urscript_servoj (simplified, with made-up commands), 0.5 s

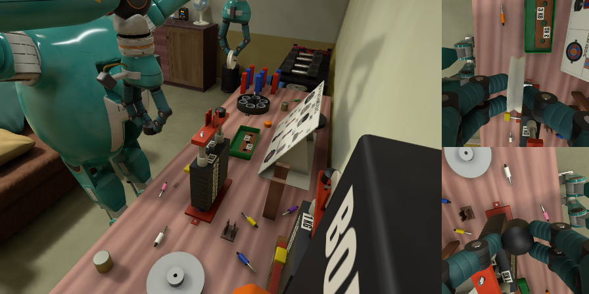R joints 112 78 -80 117 114 -90 -107, 381 -214 356, 1 2 -100, -98 19 0, 23, tips 0 -20 145, 12 20 146, -12 19 146. L joints 129 72 -97 101 -56 93 51, 413 213 414, -4 0 -100, 100 -1 -4, 9, tips 0 13 145, 12 -13 146, -12 -13 146. Torso joints 481. Base. Camera 675 -569 623, -28 75 -60, 93 37 4
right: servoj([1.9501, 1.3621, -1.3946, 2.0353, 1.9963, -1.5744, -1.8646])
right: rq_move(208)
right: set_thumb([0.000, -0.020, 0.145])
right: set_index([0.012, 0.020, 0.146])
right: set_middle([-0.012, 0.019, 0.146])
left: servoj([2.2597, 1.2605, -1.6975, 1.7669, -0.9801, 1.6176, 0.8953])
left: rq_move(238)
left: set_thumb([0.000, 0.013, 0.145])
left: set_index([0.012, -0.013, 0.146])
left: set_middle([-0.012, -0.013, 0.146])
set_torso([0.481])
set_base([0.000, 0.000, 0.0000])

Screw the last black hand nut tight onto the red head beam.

right: servoj([1.9482, 1.0378, -1.3816, 1.6982, 1.9574, -1.5879, -2.4212])
right: rq_move(238)
right: set_thumb([0.000, -0.006, 0.139])
right: set_index([0.012, 0.008, 0.142])
right: set_middle([-0.012, 0.007, 0.143])
left: servoj([2.2697, 1.2651, -1.6936, 1.7715, -0.9784, 1.6220, 0.9003])
left: rq_move(255)
left: set_thumb([0.000, -0.002, 0.138])
left: set_index([0.012, -0.001, 0.142])
left: set_middle([-0.012, -0.001, 0.141])
set_torso([0.479])
set_base([0.000, 0.000, -0.0002])
